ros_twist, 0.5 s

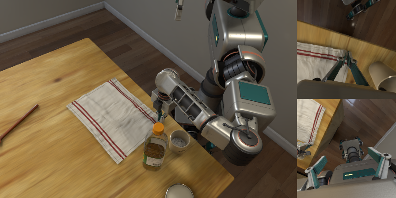R 340 38 358, 0 0 -100, 0 -100 0, 144. L 363 403 18, 0 0 -100, -77 64 0, 6. Camera 416 988 877, 1 -63 -78, -99 -9 6

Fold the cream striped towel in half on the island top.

right_twist: {linear: {x: 0.000, y: 0.000, z: 0.000}, angular: {x: 0.00, y: 0.00, z: 0.00}}
right_gripper: {position: 0.144}
left_twist: {linear: {x: 0.025, y: -0.021, z: 0.071}, angular: {x: 0.00, y: 0.00, z: 0.00}}
left_gripper: {position: 0.004}
